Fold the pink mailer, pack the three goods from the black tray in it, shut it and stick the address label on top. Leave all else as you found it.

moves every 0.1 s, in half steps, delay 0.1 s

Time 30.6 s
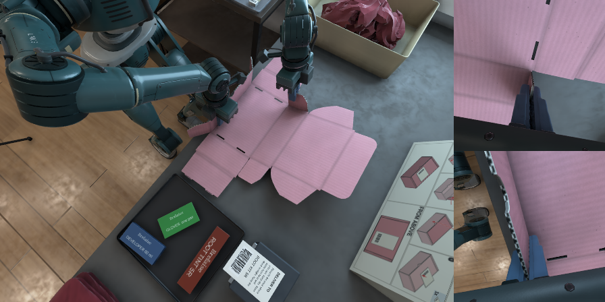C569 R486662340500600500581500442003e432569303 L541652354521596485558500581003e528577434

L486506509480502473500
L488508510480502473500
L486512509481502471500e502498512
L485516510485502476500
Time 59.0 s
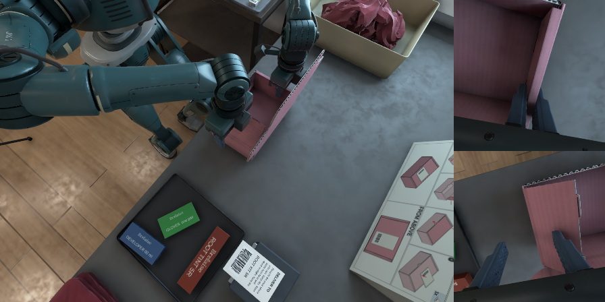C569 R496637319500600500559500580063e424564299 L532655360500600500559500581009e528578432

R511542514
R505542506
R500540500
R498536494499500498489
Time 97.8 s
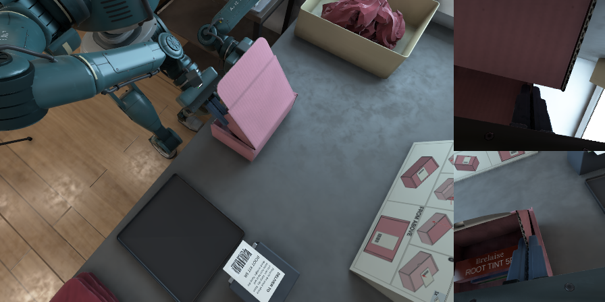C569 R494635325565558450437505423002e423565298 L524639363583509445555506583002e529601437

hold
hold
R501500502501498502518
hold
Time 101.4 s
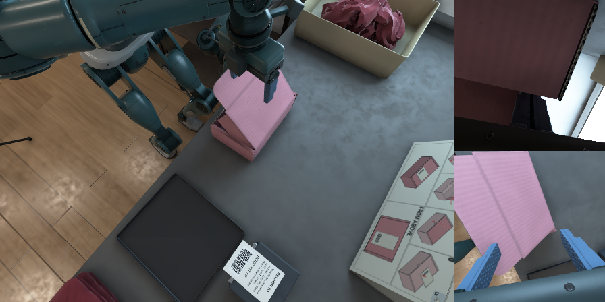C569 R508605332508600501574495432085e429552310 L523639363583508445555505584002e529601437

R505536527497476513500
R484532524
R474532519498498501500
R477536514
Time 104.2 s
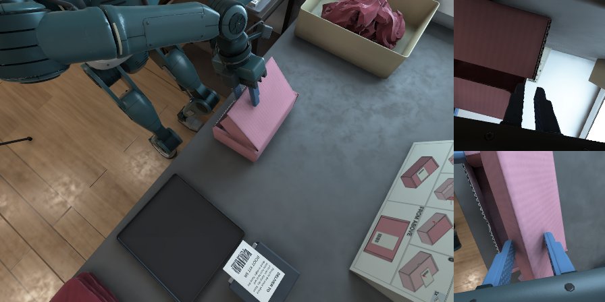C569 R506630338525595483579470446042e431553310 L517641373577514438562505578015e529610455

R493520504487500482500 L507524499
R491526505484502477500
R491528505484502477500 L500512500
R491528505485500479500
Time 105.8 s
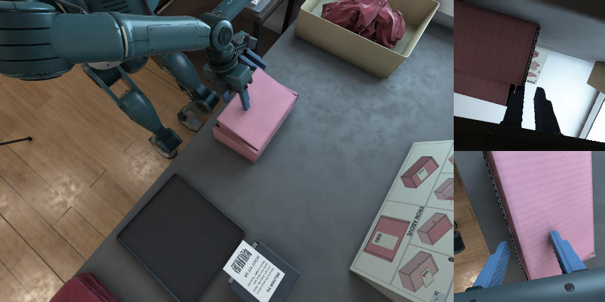C569 R500641343520597486580476445057e433555311 L518643373577512438562505578015e528612456

R497516503521500529500 L527460527
R497514503519500526500 L551452536
R498512501514500520500 L550464532e498452569
L526484515
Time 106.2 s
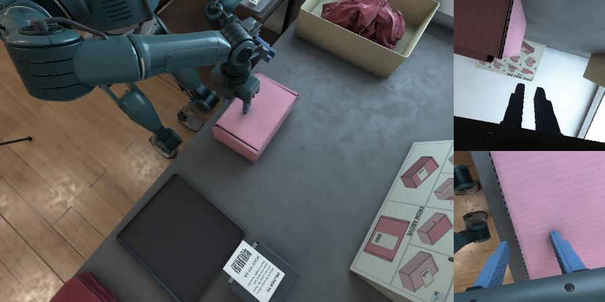C569 R499644343500600500582501443057e436563309 L526635380577514438562504578015e529605467

hold
L500500500
hold
R495482494500500500472 L516498500507504502500
R486450480 L544492500518514503500
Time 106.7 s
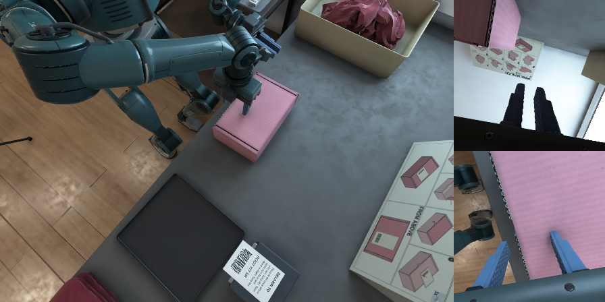C569 R499644343498600502582503443057e436564309 L528634380577515437563504578015e528601473

R482426466496500495500 L558486501527522504500
R479426453490500485500e443448482 L557484502529524504500
R484448456487500482500e447470477 L540488501521518503500
R492476478e474518472 L517494499510508502500
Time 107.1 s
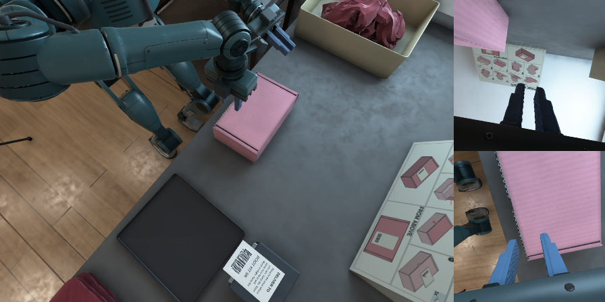C569 R495630335505600497582494443029e425556304 L540631381567528431573492567015e524590487

Re497552471
Re505562475
R502502499e508568478
Re509570482
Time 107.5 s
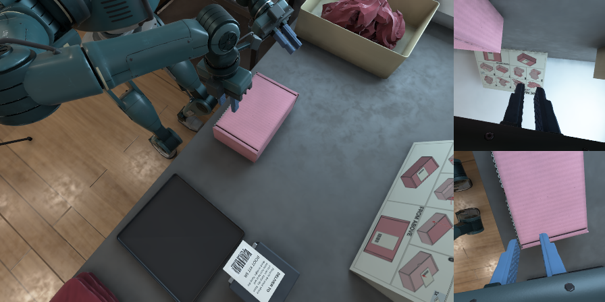C569 R494628334507600495582492444029e425565300 L541631380565531430575491566015e524590487

Re507568486
R500500500e509566492
R500500500497502500500e509570495
Re515570503
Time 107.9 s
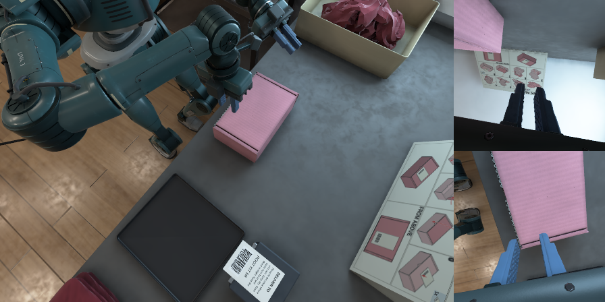C569 R494628334507600496582492443029e427583296 L541631380565531430575491566015e524590487

Re512568505 L500502500500500500485e502500499
R494496477494500492500 L506500498508506501500e498486507
R484490440486500480500 L512496493521516503500
R475488417481500474500 L510494487527522504500
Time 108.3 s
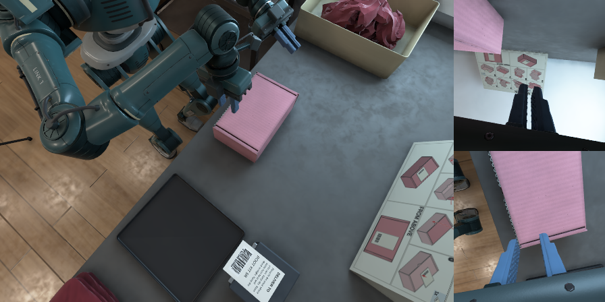C569 R494628332509599493581489443029e427592296 L541631380564532430576489564003e524589488

R474496412480500473500 L503496482528524503500
R476498411479500471500 L499498480529524504500
R473496411479502471500 L496498480529524504500
R473496414480502473500 L495498481529522504500e505464478
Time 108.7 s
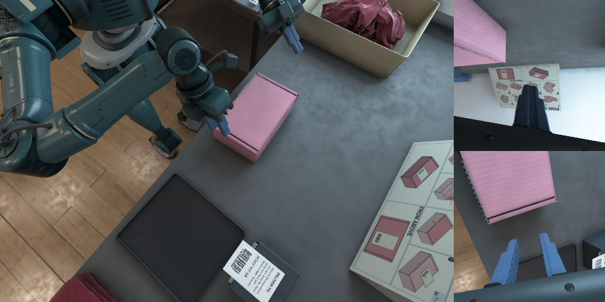C569 R489626313530593478576463446029e408592288 L542630377550549429586479546000e524581487

R474494412480500473500 L497498484529522504500e504470476
R474494410479500471500 L496498483529524504500e504468471
R473494411479502471500 L496498483529524504500e505464465
R474496412479502471500 L496498485529524504500e506472464
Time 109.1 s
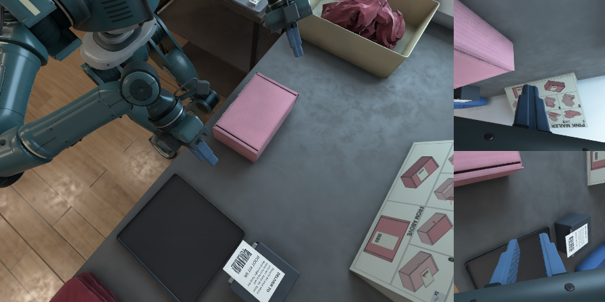C569 R483625293548580465565440453029e388594284 L541630373537565433593474526000e524573482

R476498411479502471500 L496498485529524504500e506476461
R485508416480500473500 L496500485529524504500e506476454
R498524419480500473500 L497498484529524504500
R508532434482502476500 L497498487527520504500
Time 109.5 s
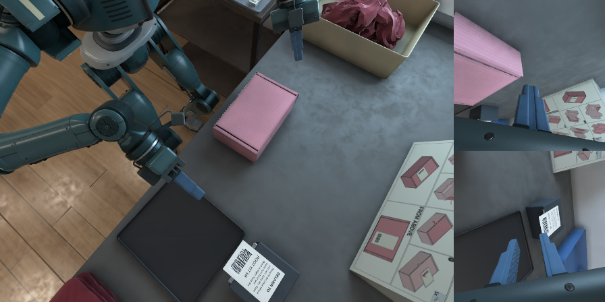C569 R478625274563561453550421464029e369596286 L541629369524580444596473503000e526567473

R512528461489500483500 L496498493517512502500
R512522477493500488500 L499500496511508501500
R512520483494500489500 L499500496510508502500
R514522483492500491500e505530503 L498500494510508502500
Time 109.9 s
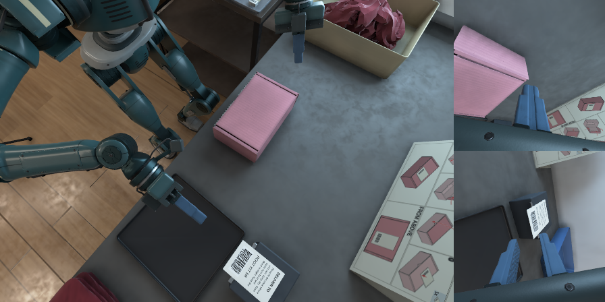C569 R480631264571547447538412472029e366600287 L540629367516587454596476488000e526565466

R513522481494500492500e508554509 L499498496511510501500
R515532474496500495500e510582518 L499496493514512501500
R518542465e518594524 L498496491518514503500
R518544465e520580525 L498498488523518502500
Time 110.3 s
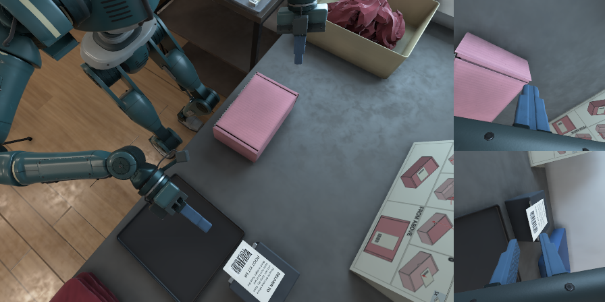C569 R483636259573541445533409476029e368611289 L540629366512591461595479479000e527564461

R509526480e513544515 L498496488525520502500
Re502514506 L498494488528522503500
L498494488529524504500
L500494487529524504500
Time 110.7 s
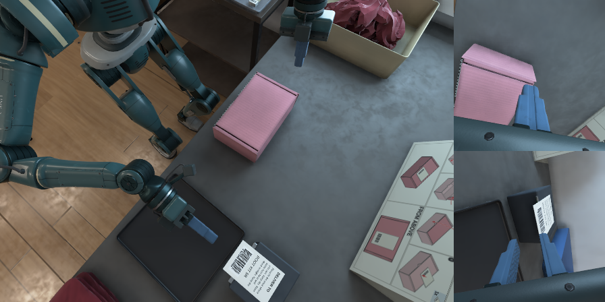C569 R486643255573541445533409476029e370622293 L540628363504598480590488459000e526562446

L500494487529522504500
L500494490525520502500
L499496493514512501500
hold
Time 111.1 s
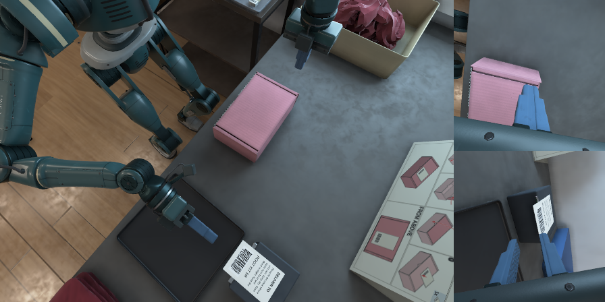C569 R486643255573541445533409475029e370622293 L539626361500600500583500444000e524563434

hold
hold
R518508487
R536514475500500500496
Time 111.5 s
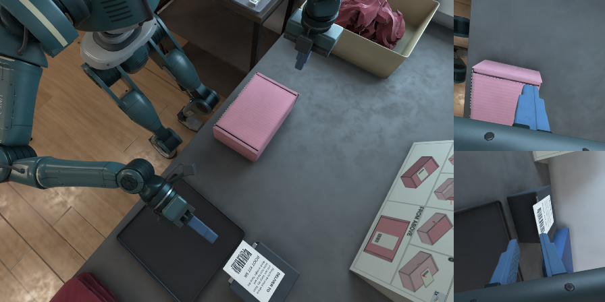C569 R486643254573541445533409476029e372622293 L539626361500600500582500443000e524563434

R552512465
R555504460
R547498463
R532498473
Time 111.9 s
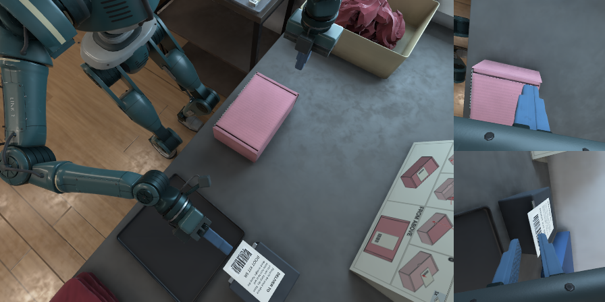C569 R496645248573541445533409475025e381625293 L539626361500600500583500444000e524563434

R517500486
hold
hold
R498500501500500500474
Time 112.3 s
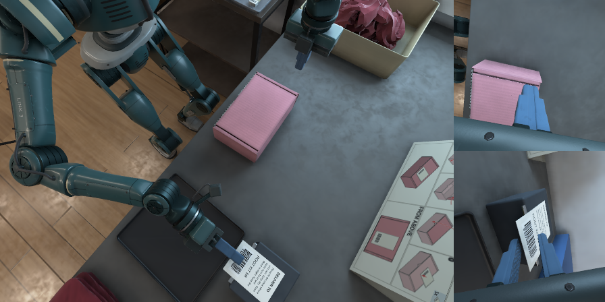C569 R500644244573541445533409475025e387625292 L539626361500600500583500444000e524563434

hold
hold
hold
hold
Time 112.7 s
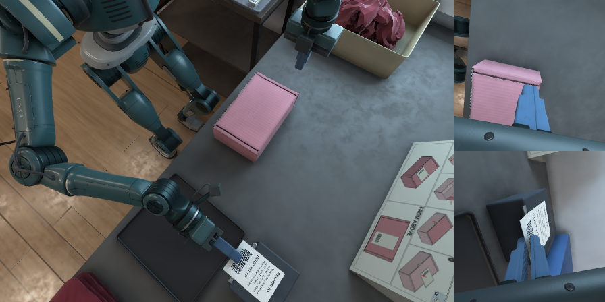C569 R500643244574540445532408476002e387624292 L539626361500600500583500444000e524562434

hold
R497514503
R489512509
R479508515 L500500500
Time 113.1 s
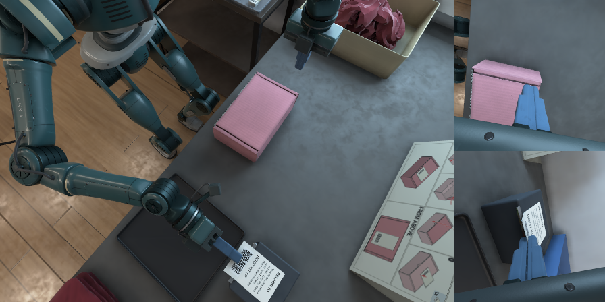C569 R501643244574539445531408476000e387625292 L539626361500600500583500444000e524563434

R469504523
R471498521
R474484525
R473466527
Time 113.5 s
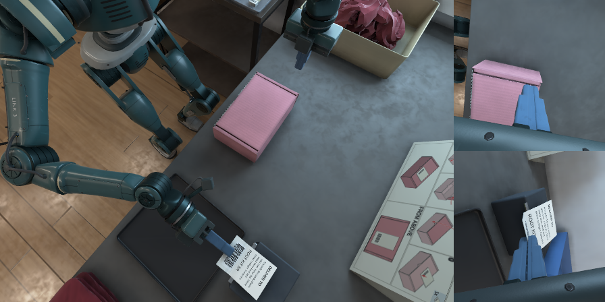C569 R496643248573540445532408476000e381624292 L539626361500600500583500444000e524563434

R472462531
R470462530
R483480517
R495494504
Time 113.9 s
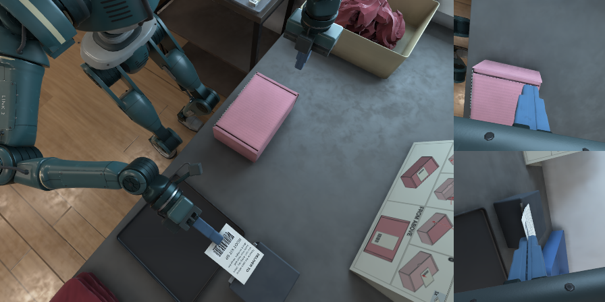C569 R489635254573541445532409476000e374620291 L539626361500600500583500444000e524562434

hold
hold
R487462521503498503500
R476430546504494507500
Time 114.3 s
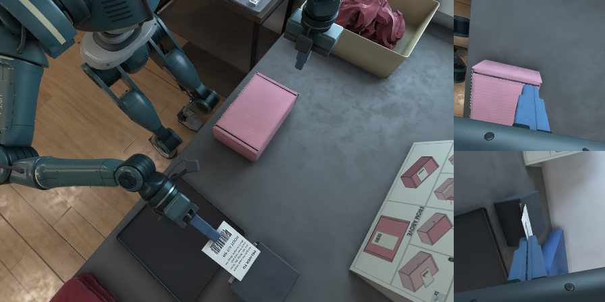C569 R489634254573541445533409475000e374620291 L539626361500600500583500444000e524563434

R490432566507488515500
R513458578514482523500
R526472588516480526500
R527478595515480524500e558484488
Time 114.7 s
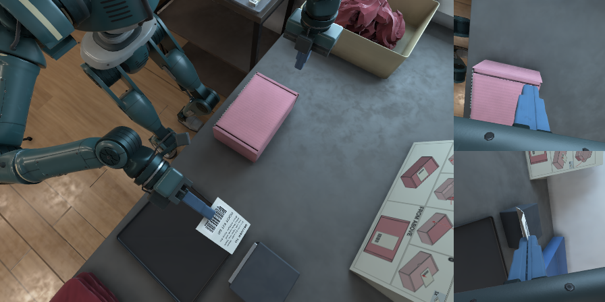C569 R487622267573551454544414473000e374613289 L539626361500600500583500444000e524563434

R526490600507486512500
R523500603500494500500 L496500495
R521510604495502491500 L479500468
R519516601492506484500 L460500442e481496446
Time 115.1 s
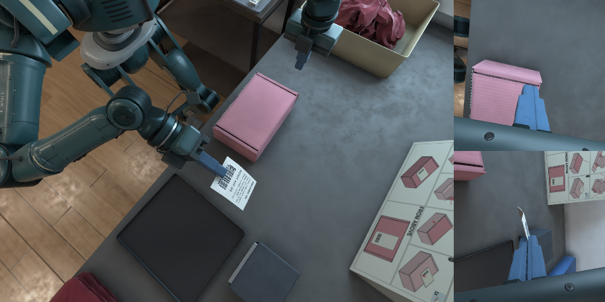C569 R493619292572560464554420474000e389615288 L539626360500600500583500444000e523563432

R515516587490506482500 L456500438e477496441
R511512569493506485500 L465498448e480500451
R512510565494506487500e539502506 L469500453e480506454
R513508559495504488500e540436482 L472502461e482504463
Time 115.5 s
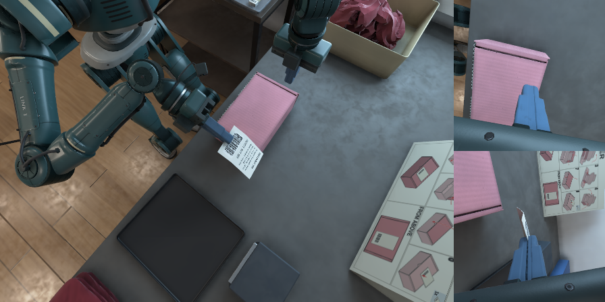C569 R496622308576550458544413477000e396621291 L531626349500600500583500444000e520562423

R507506546495502491500e537386469 L477502469
R504506533498502494500e539370478 L482502476
R504508530499502496500e547374494 L484502477
R503510532498504494500e557388510 L485502476
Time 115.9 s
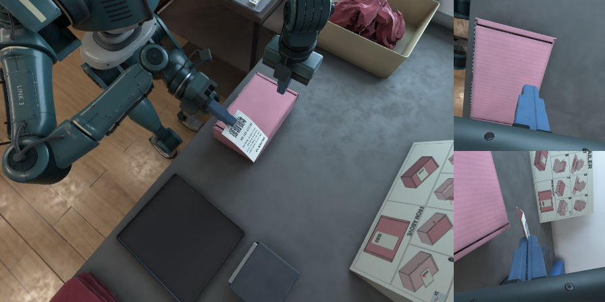C569 R498623319578542454537409479000e405601287 L526627342500600500583500444000e516563416

R503510532498504494500e559408521 L484502474
R507514549496504493500e588418547 L478516467
R513518578491506486500e629434580 L469532453
R515534584490508485500e637466597 L472536460
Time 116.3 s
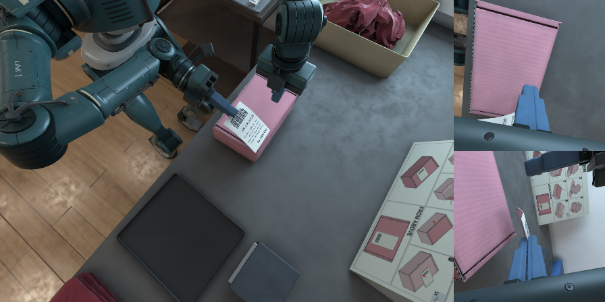C569 R499626327579536451531407481000e419580293 L522628335500600500583500444000e513565410

R513556569493506488500e613500593 L487520482
R511560545e576516572 L499520496
R508554525e544518547 L500544500
R505538509e523514528 L500558500
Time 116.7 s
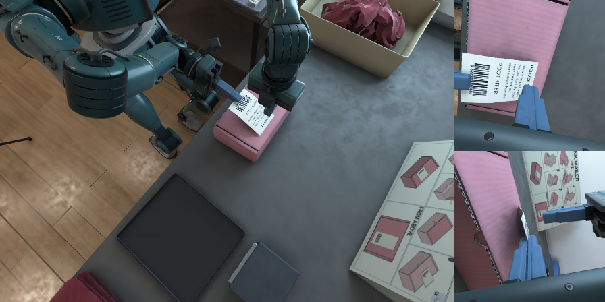C569 R502635342580526446521403486000e444577312 L518634330500600500583500444000e510569405

R501516502500500500500e509504511 L500552500
L500538500
L500526500
L500516500
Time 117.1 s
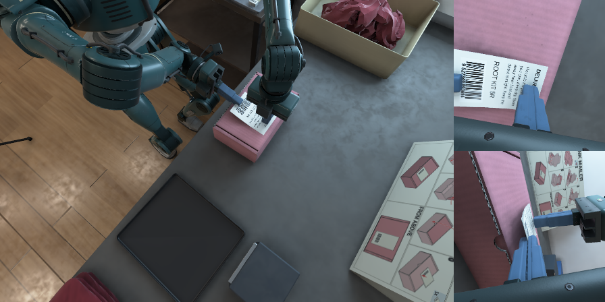C569 R502640343580525446521403486000e447579315 L518645330500600500583500444000e511574404

hold
L500508500
hold
R498502501500500500512
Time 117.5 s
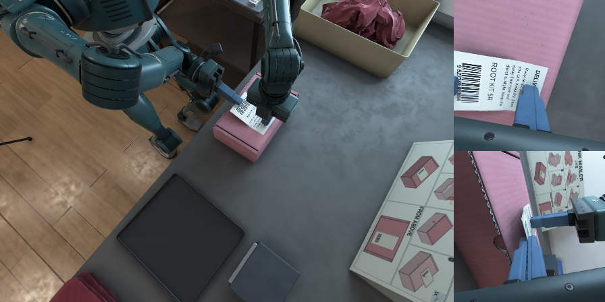C569 R502640343580526446521403486000e447579315 L518646330500600500583500444000e511575404

hold
R500500500
hold
hold
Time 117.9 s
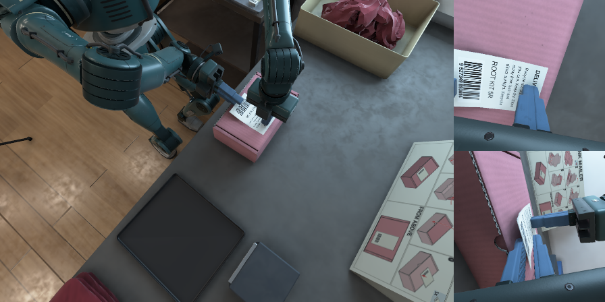C569 R502640343580525446521403486012e447579315 L518646330500600500583500444000e511575404

R479496494506500508500
R446488485514500520500
R435480466517502527500
R448478450519500529540
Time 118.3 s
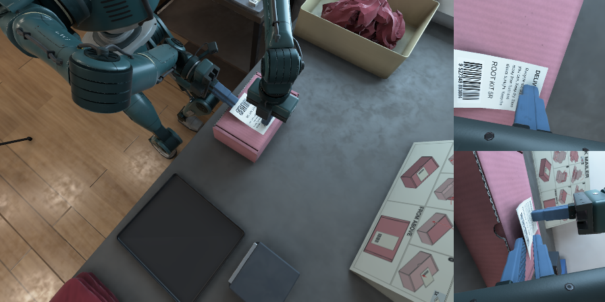C569 R495638341577537448530407480012e438573307 L518646330500600500583500444000e511575404

R458476434520500527540
R461472421520500527540 L500508500502500499524
R465468414517500527534e358446454 L494498505
R471468412515500524500 L479480515
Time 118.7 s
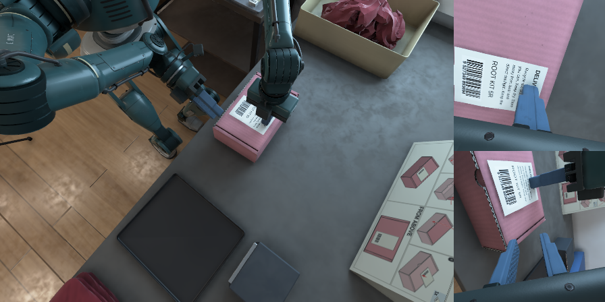C569 R485633325567559455549419467039e410561294 L518646330500600500583500444006e511574404

R474468412514500520500e372496471 L457472530
R476468411514500517500e379532470 L433484545
R482476432509500511500e417534481 L439506540
R492490468502500506500e468518493 L470522520
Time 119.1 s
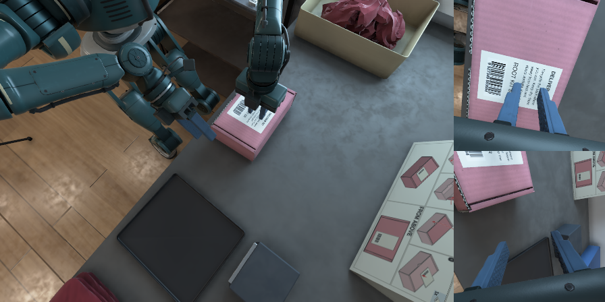C569 R480625306558572462559431459060e386564289 L507642338501600500582500443024e514567411

L495526504
R502502499 L500524500
L500514500
hold
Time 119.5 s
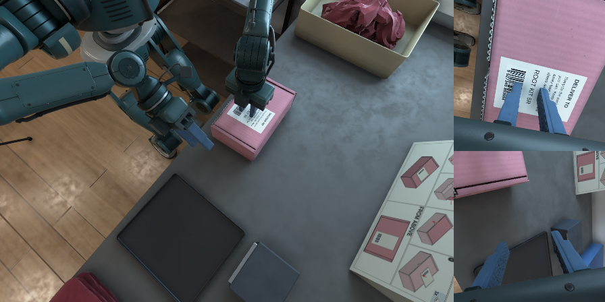C569 R479625304557573462560432459060e386565288 L505646339501600500583499444024e515569410

L500510500
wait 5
R502502499
hold
hold
L500504500501500502536
L502468506
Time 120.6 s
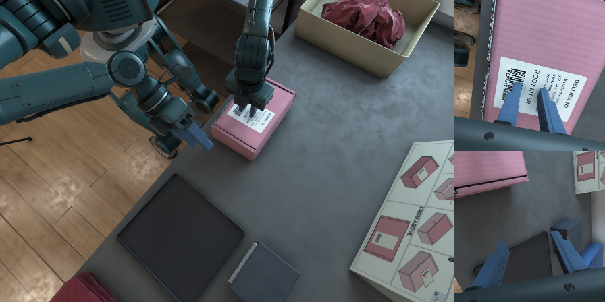C569 R479625304557573462560432459060e386565288 L505646339501600500583499444024e515569410

R500500497 L510428515e501460523
L520418543e511448551
L531436568e524458573
L539454585e530470587
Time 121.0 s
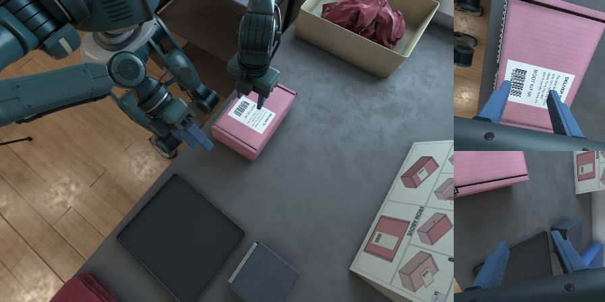C569 R479625304557573462560432459060e385565288 L508635343501600500583500444056e516562416

L542462588e526474590
L542462588e520478593
L538464583501500502500e515486587
L524480551e508494553
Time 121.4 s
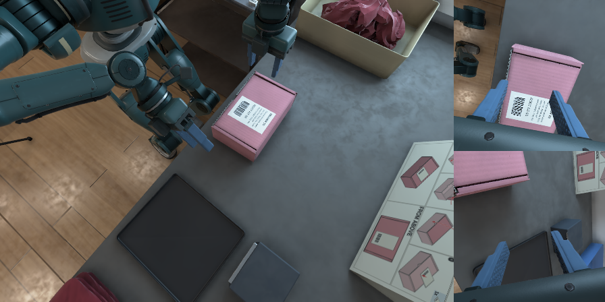C569 R479625304557573462560432459060e385565288 L516625362501600500583499444060e521556436

L510494518
hold
hold
hold
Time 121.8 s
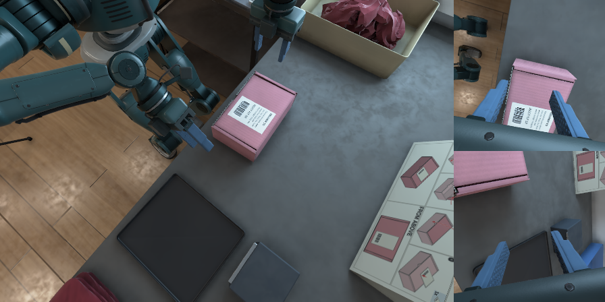C569 R479625304557573462560432459060e385565288 L520622369500600500583500444060e522555443

hold
hold
hold
hold
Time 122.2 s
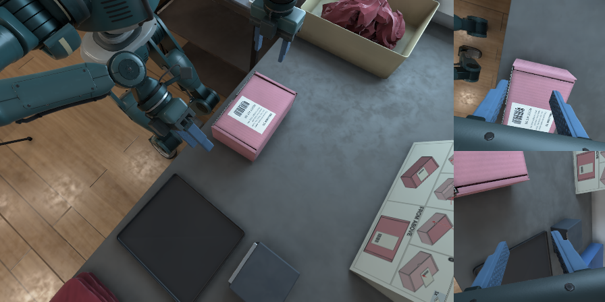C569 R479625304557573462560432459060e385565288 L520623369500600500583500444060e522555443

hold
hold
hold
hold
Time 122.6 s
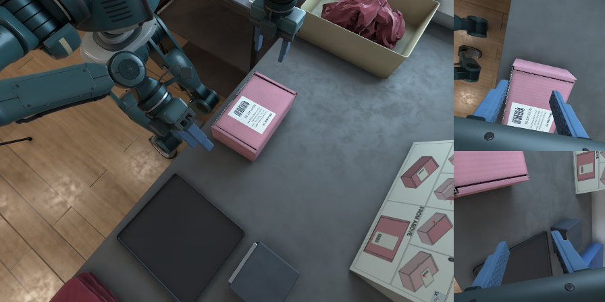C569 R479625304557573462560432459060e385565288 L520623369500600500583500444060e522555443

done
